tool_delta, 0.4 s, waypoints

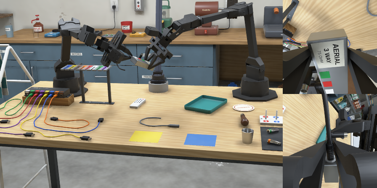R -60 367 1685, 72 47 51, 55 -84 1, 9. L 9 408 1701, -66 75 -8, 39 25 -89, 42. Camera 627, -1 30 95, 100 4 0

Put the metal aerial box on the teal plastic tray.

R503501500500500500495 L498506498498499500494
